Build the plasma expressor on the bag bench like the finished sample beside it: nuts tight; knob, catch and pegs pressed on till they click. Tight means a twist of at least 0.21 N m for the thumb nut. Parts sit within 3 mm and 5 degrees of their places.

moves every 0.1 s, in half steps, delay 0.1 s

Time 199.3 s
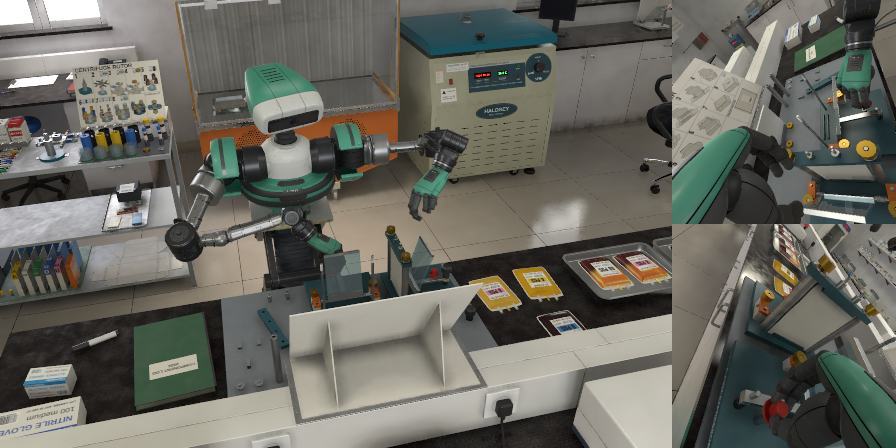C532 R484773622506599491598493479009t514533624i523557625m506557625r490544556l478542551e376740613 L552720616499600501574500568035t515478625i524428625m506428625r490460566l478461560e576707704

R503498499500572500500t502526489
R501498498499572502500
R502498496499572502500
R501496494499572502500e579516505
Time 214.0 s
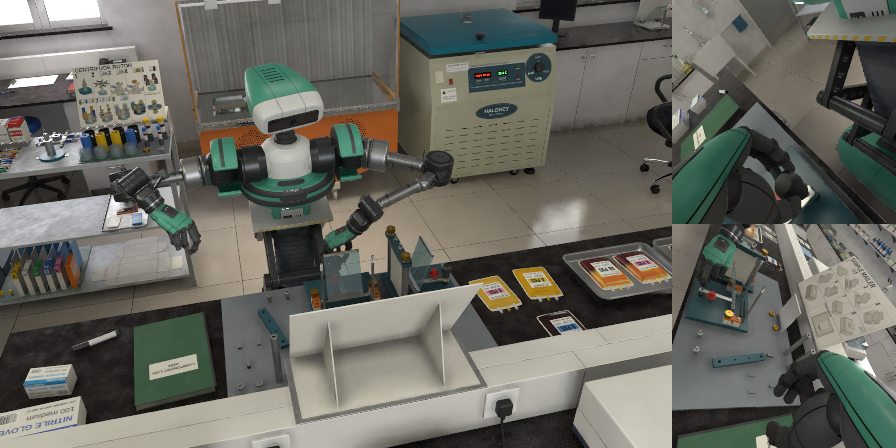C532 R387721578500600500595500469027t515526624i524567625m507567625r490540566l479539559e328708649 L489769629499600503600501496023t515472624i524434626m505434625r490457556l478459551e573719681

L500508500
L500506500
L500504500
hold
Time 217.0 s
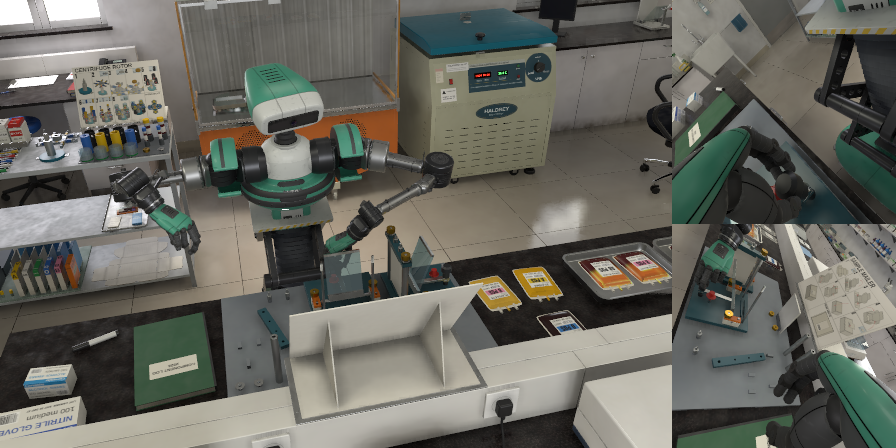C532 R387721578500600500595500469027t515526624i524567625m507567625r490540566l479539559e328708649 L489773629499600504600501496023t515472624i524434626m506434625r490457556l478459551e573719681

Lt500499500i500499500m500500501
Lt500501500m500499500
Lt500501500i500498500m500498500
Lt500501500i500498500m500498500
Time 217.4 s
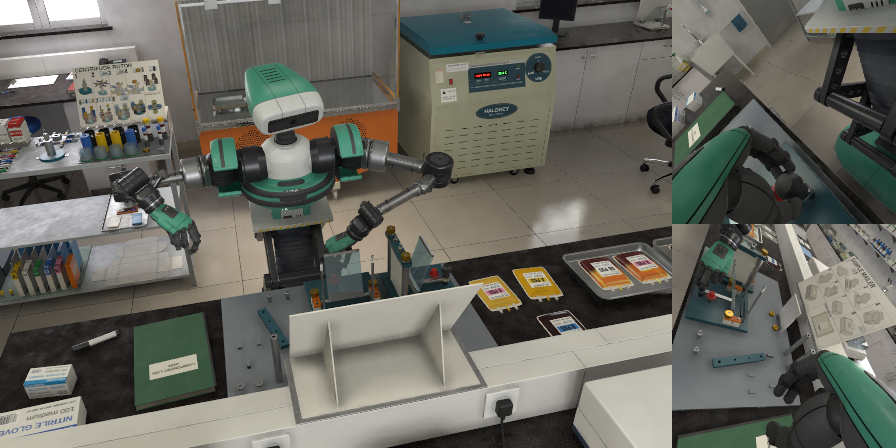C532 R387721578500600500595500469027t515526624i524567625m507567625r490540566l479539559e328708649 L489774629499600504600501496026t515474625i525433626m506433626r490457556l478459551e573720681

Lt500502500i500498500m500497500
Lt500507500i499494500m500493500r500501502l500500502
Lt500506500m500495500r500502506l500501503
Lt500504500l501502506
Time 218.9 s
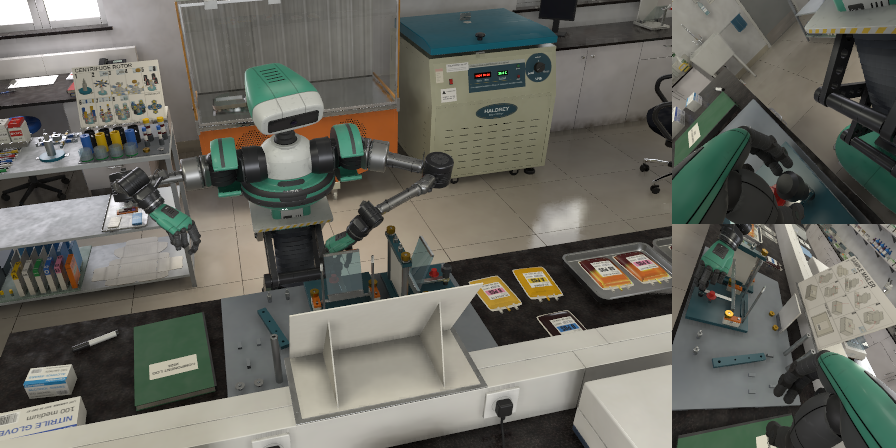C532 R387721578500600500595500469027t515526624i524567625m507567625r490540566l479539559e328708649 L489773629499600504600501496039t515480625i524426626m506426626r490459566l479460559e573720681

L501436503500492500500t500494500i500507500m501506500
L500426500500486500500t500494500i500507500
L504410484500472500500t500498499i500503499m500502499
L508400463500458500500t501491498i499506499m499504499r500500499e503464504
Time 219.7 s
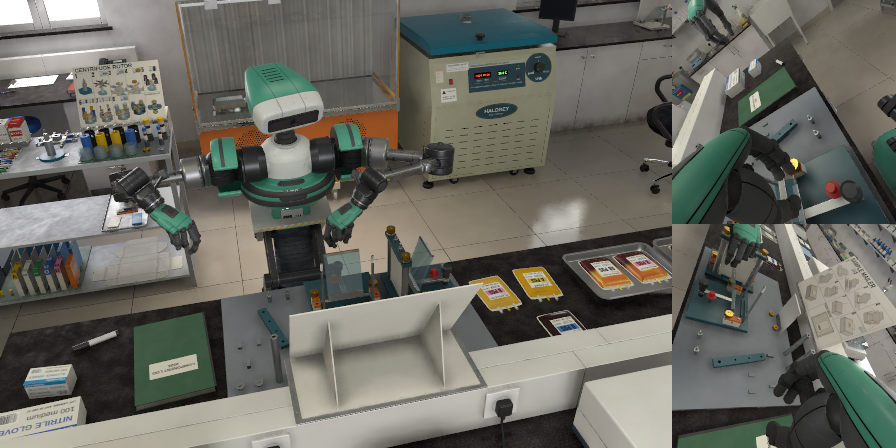C532 R387721579500600500595500469027t515526624i524567625m507567625r490540566l479539559e328708649 L492743615499600502591500541023t515472624i524434626m507434625r490460566l479460559e573710681

L528484373501426498500
L529492371499426497500
L528498368499424497500
L529500366497424496500e462484431
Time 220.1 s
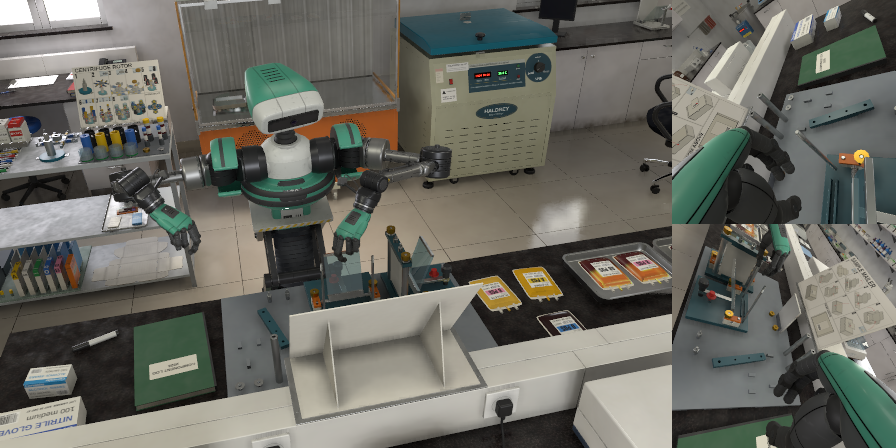C532 R387721578500600500595500469027t515526624i524567625m507567625r490540566l479539559e327708649 L498739590499600502559499581024t515473624i524434626m507434625r490460566l479460559e569707670

L529506366499426497500e453482426
L529508366497430496500e443484423
L530514369499434497500e434490423
L528520377499438497500e425494423
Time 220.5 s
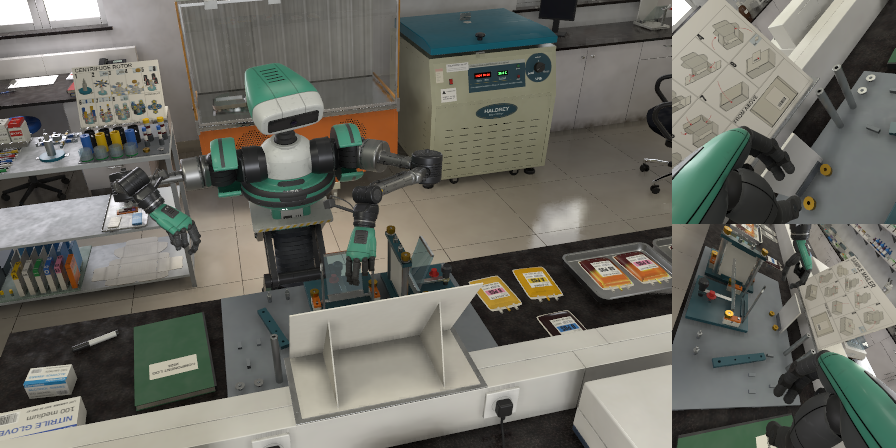C532 R387721578500600500595500469027t515526624i524567625m507567625r490540566l479539559e328708649 L504739563499600501513499599024t515473624i524434626m507434625r490460566l479460559e560704655

L523534399499448497500e431500437
L516542422497460496500
L511546454497476496500
L507542479499488497500
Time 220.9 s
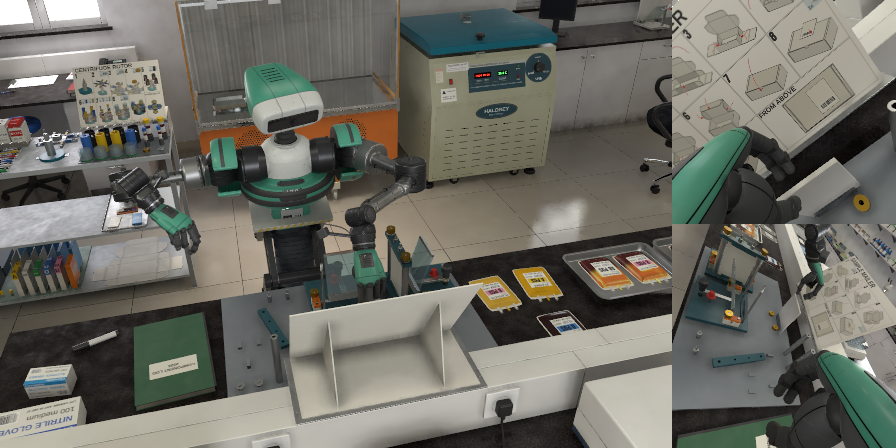C532 R387721578500600500595500469027t515526624i524567625m507567625r490540566l479539559e328708649 L508744544499600501480499598024t515473624i524434626m507434625r490460566l479460559e546703642

L503528495
hold
hold
hold
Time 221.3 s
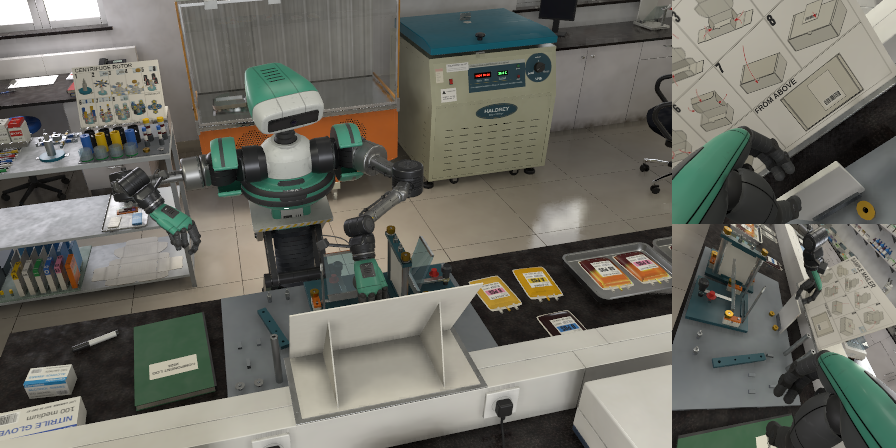C532 R387721578500600500595500469027t515526624i524567625m507567625r490540566l479539559e327708649 L508749542500600500477500597024t515473624i524434626m507434625r490460566l479460559e544706640

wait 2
L502500501
hold
L501500503
hold
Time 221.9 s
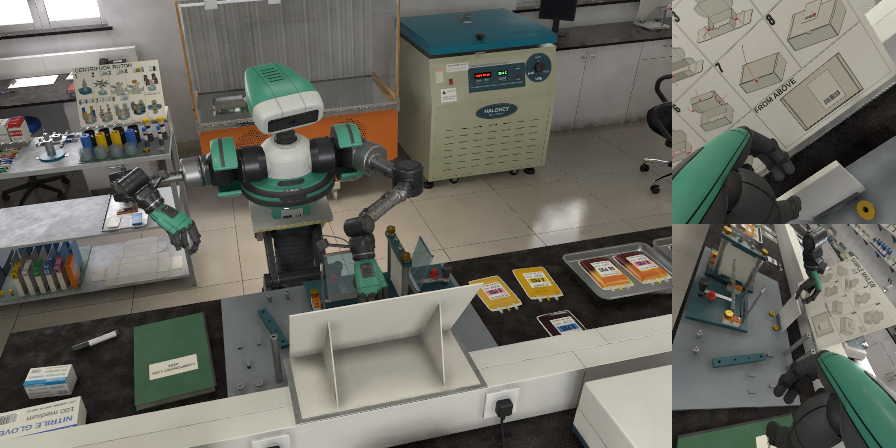C532 R387721578500600500595500469027t515526624i524567625m507567625r490540566l479539559e327708649 L508749542500600500478500597024t515473624i524434626m507434625r490460566l479460559e544706641

L500500500
hold
L500500500
L500508500
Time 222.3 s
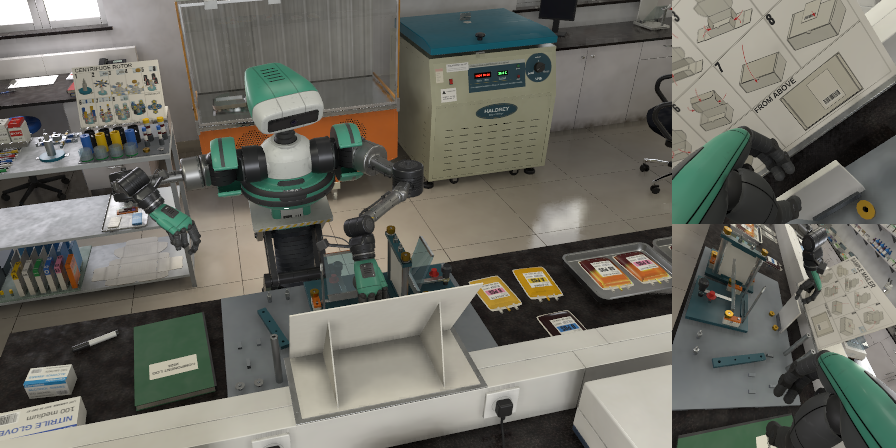C532 R387721578500600500595500469027t515526624i524567625m507567625r490540566l479539559e327708649 L508749542500600500478500597024t515473624i524434626m507434625r490460566l479460559e544706641

L498524499
L498536499
L498536499498500499500
L498532499
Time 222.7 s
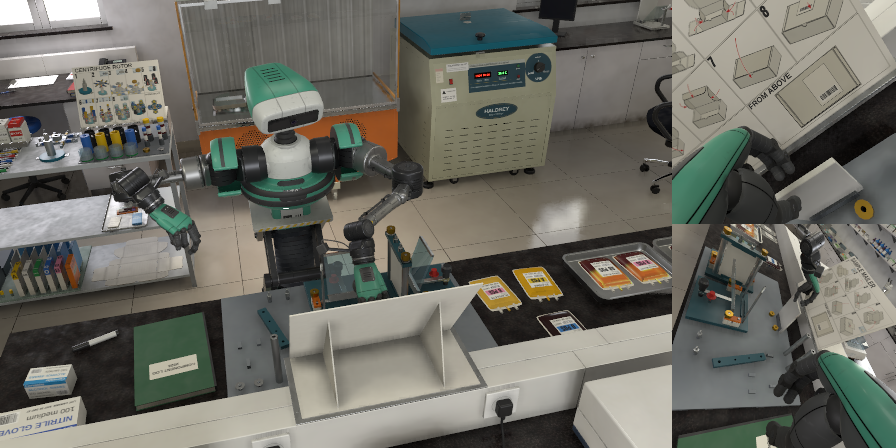C532 R387721578500600500595500469027t515526624i524567625m507567625r490540566l479539559e327708649 L508753542500600500477500597024t515473624i524434626m507434625r490460566l479460559e544708640

L500528500
L500520500t500495500i500506500m500505500
L501510503
Li500506500m500506500
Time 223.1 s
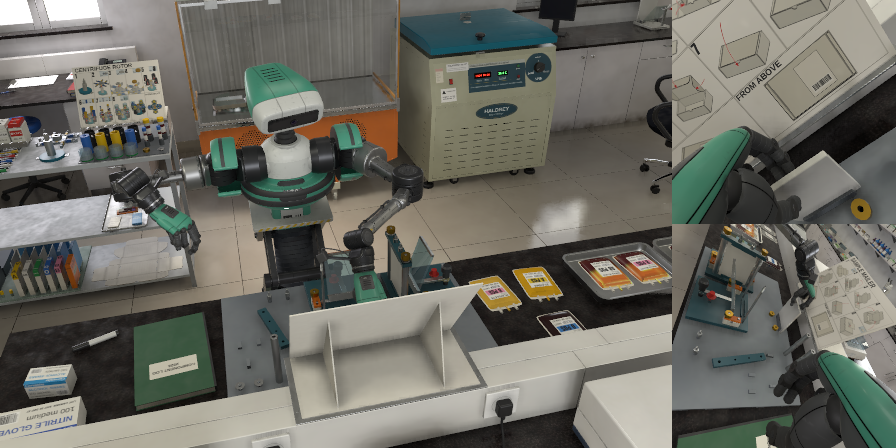C532 R387721578500600500595500469027t515526624i524567625m507567625r490540566l479539559e327708649 L508759542501600500477500597022t515472624i524435626m507434625r490460566l479460559e544710640

Lt500496500i500506500m500506500
Lt500496500i500506500m500506500
Lt500496500i500506500m500506500
Lt500496500i500507500m500506500
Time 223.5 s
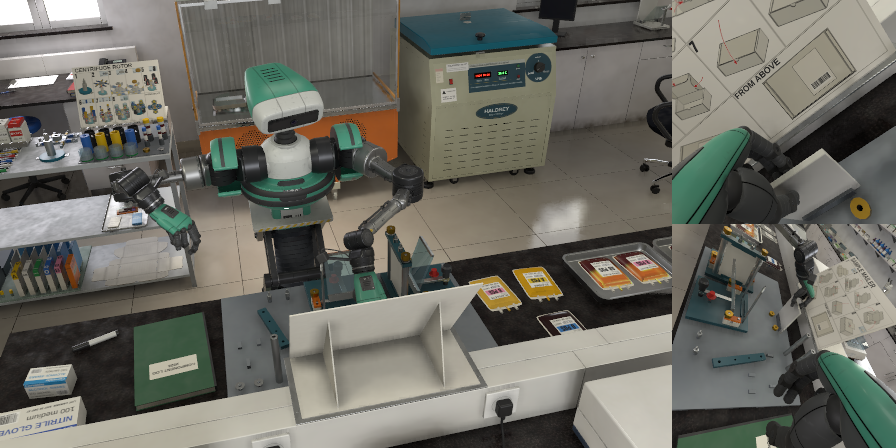C532 R387721578500600500595500469027t515526624i524567625m507567625r490540566l479539559e327708649 L508759542501600500478500597008t515466624i524443626m507442626r490460566l479460559e544711641

Lt500499500i500502500m500504500
L500500500t501493498i499504498m499503498r500500499
Lt501485495i498506496m499505496r500500497l500500497
Lt502480492i498506496m499506495
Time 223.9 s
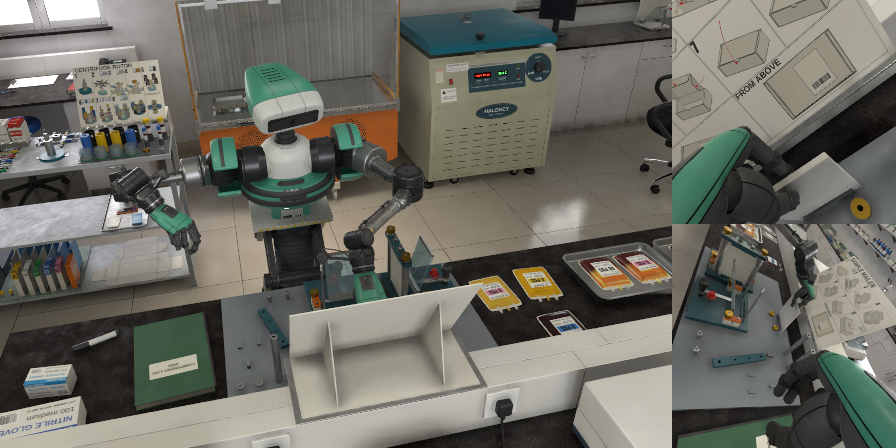C532 R387721578500600500595500469027t515526624i524567625m507567625r490540566l479539559e327708649 L508759542501600500477500597005t515467625i524447626m507446626r490460566l479460559e544710641

Lt502481493i498507496m499506497r500500497
L500490500t502481493i498510496m499509496r500500497l501500498
L500472500t502483494i498512496l501499498
L498452508502500501500r500500497l501499498e504474502
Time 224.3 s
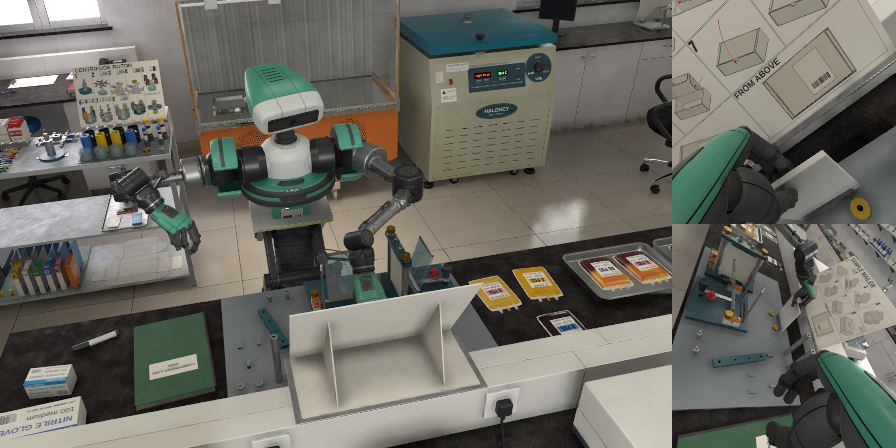C532 R387721578500600500595500469027t515526624i524567625m507567625r490540566l479539559e327708649 L508759542501600500478500597003t515463624i524445626m506445625r490460562l479460556e544710641

L494442524508500502500t502482494m500509496r500500497l500500498
L488442553518500505500
L482450583528500508500i497510496r500499497l500500498
L477466605534500509500
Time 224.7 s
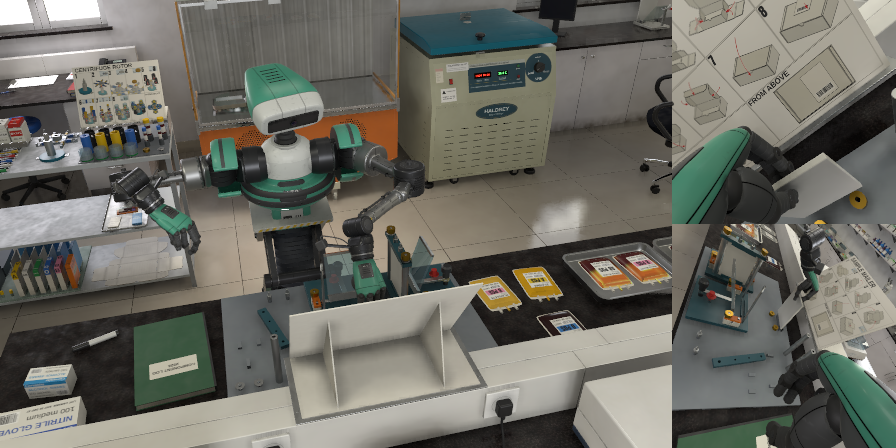C532 R387721578500600500595500469027t515526624i524567625m507567625r490540566l479539559e328708649 L507750547499600505477495597003t515464624i524447626m507446625r491460559l479460553e546705642

L475484613537500508500e525484522
L477502601535500507500r499499499l500499499e521492520
L483518581530500507500e517502515
L489528555522500505500e510510507
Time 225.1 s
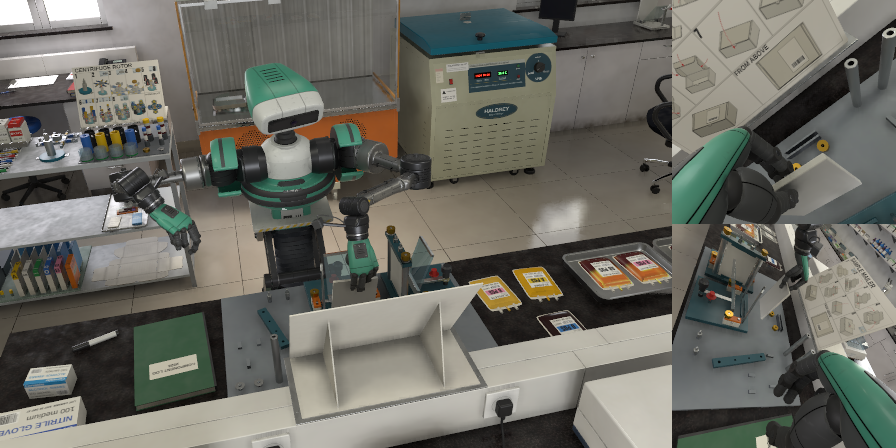C532 R387721578500600500595500469027t515526624i524567625m507567625r490540566l479539559e328708649 L502746568494596527478473594003t515464624i524447626m507446625r490459557l479459552e551703646

L493534530t503481493r500499499l500499499
L496528512
L498514504502500501500
hold
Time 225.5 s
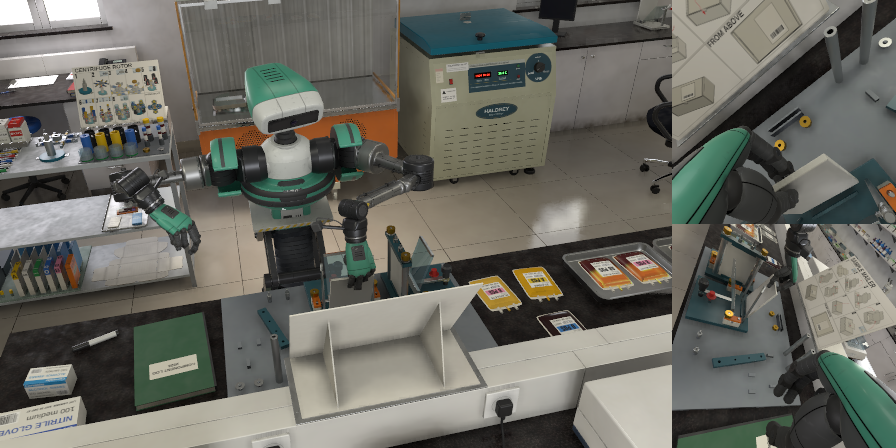C532 R387721578500600500595500469027t515526624i524567625m507567625r490540566l479539559e328708649 L501752576492593536479463591003t515464624i524447626m507446625r490458556l478458551e553705647

hold
hold
L495500502498496490500
L492504503498494483500
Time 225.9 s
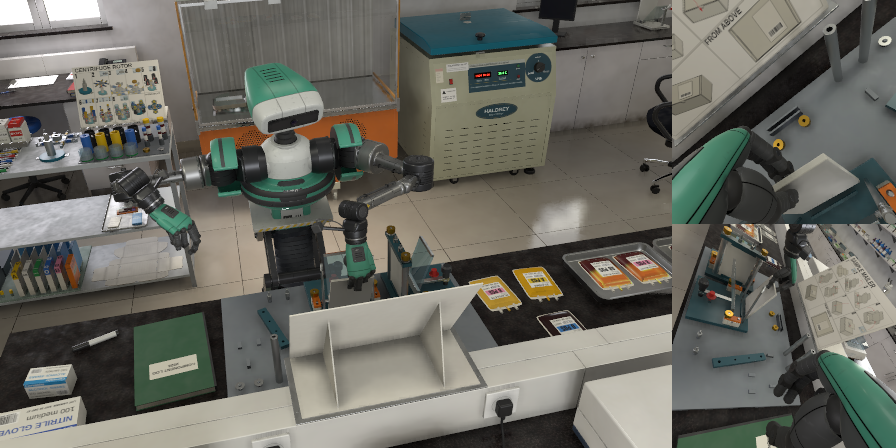C532 R387721578500600500595500469027t515526624i524567625m507567625r490540566l479539559e328708649 L501752576492593536479463590003t515464624i524447626m507446625r490457556l478458551e553705647

L492506503498496483500
L496506503
L499504502
L500506504
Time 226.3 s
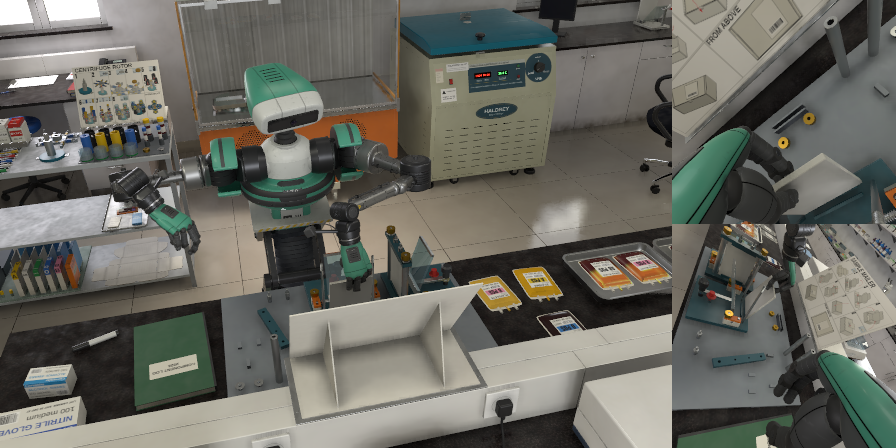C532 R387721578500600500595500469027t515526624i524567625m507567625r490540566l479539559e328708649 L500753577500594535473467590003t515464624i524447626m507446625r490457556l478458551e550704646

L498502517488500498500
L491496534476500494500
L488496550468500492500
L488500554466500491500
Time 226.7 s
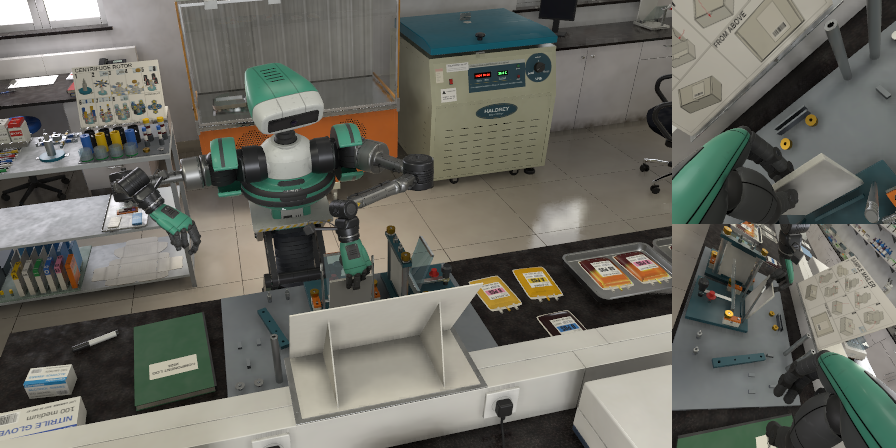C532 R387721578500600500595500469027t515526624i524567625m507567625r490540566l479539559e328708649 L500753579501596527472474593003t514464624i524447626m507446625r490457556l478458551e553704648

L488506554465500493500e533498537
L489512548470500493500
L490516536479500496500
L493518521490500497500
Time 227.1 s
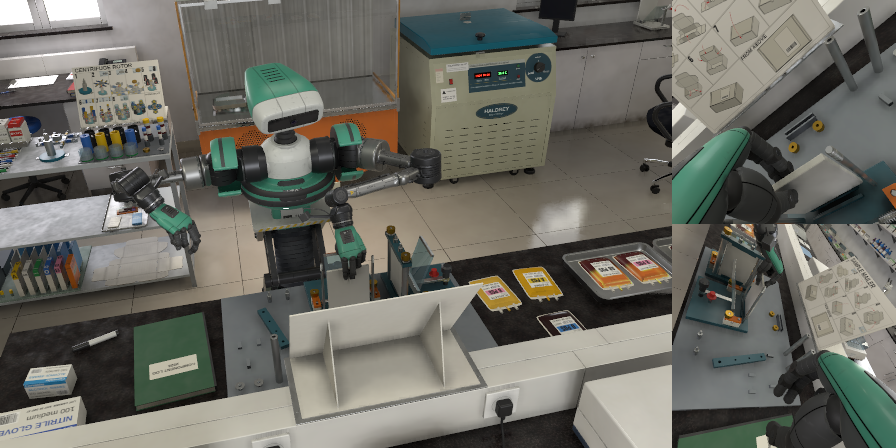C532 R387721579500600500595500469027t515526624i524567625m507567625r490540566l479539559e328708649 L498752588506600503471499596002t514464624i524447626m507446625r490457556l478458551e560703655

L497518510
L498518504500500500500
hold
hold
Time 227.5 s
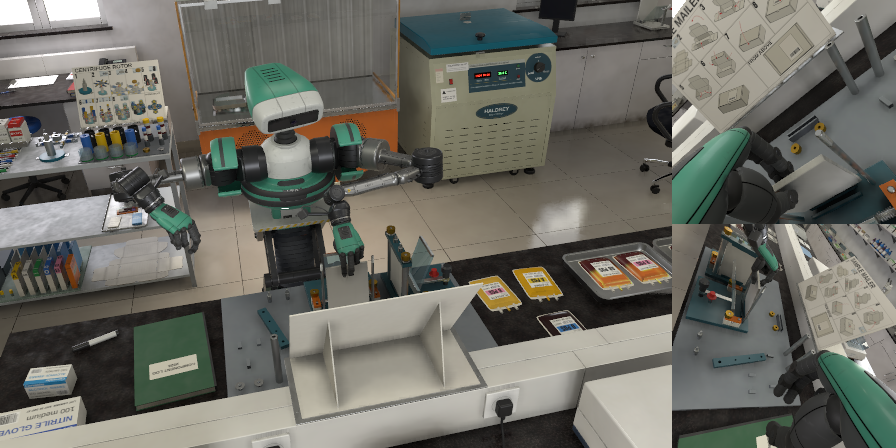C532 R387721579500600500595500469027t515526624i524567625m507567625r490540566l479539559e328708649 L497753591508600497471505596002t514465624i523447626m507446625r490457556l478458551e561704657

L500518500
L501518498t505481493m499507497
L500518500
L499518502
L500518500
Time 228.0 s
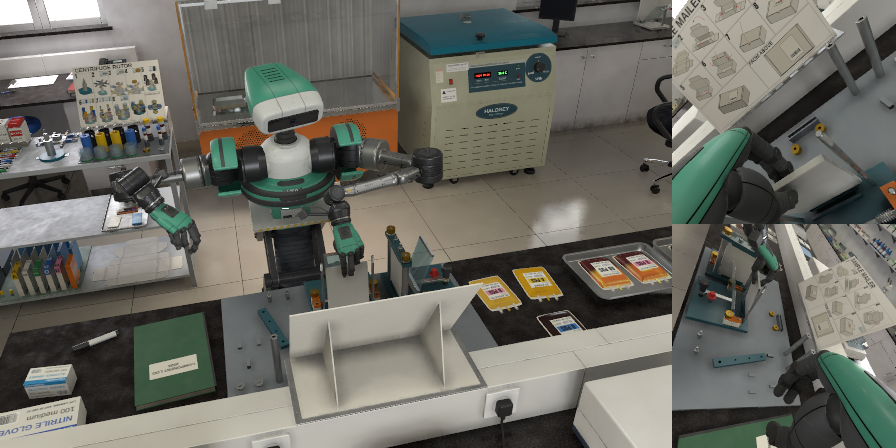C532 R387721579500600500595500469027t515526624i524567625m507567625r490540566l479539559e328708649 L497753591508600497471505596002t514464624i523447626m506446625r490457556l478458551e561704657

L502518496
L500518500
L499518506
hold
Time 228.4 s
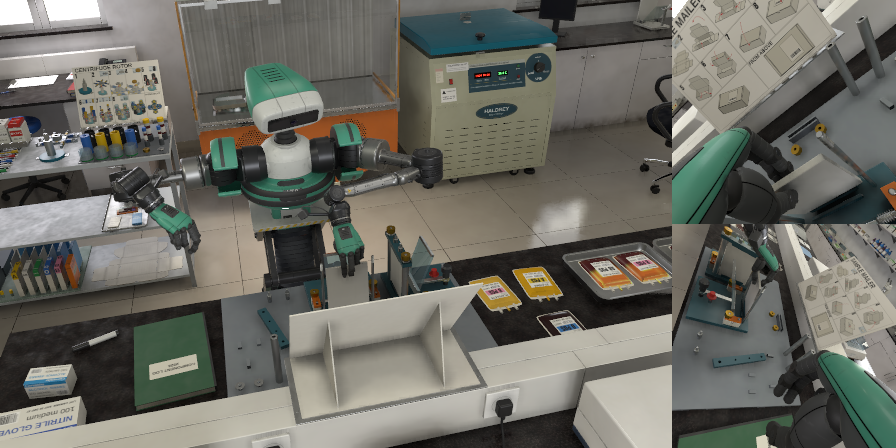C532 R387721579500600500595500469027t515526624i524567625m507567625r490540566l479539559e328708649 L497753590508600497471505596002t514464624i523447626m506446625r490457556l478458551e561704657

L500518500
hold
hold
hold
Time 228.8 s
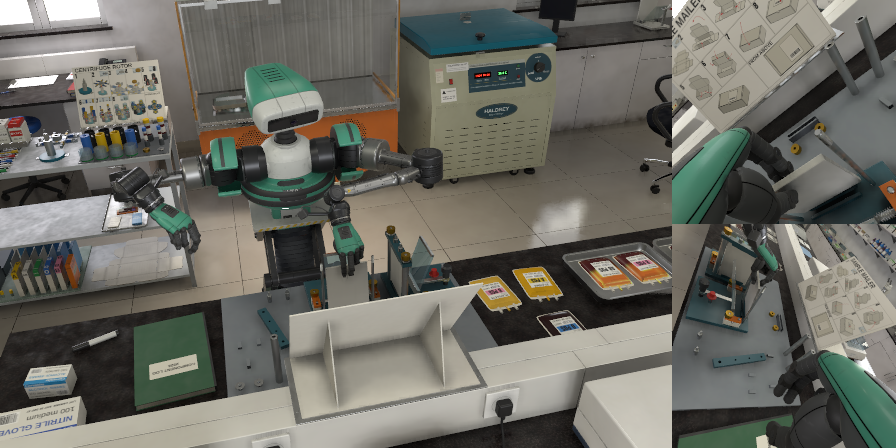C532 R387721579500600500595500469027t515526624i524567625m507567625r490540566l479539559e328708649 L497753591508600497471505596003t514465624i523447626m506446625r490457556l478458551e561704657

L500514496504500500500
L503510486512500502500
L511510452533500506500
L517510423553500512500
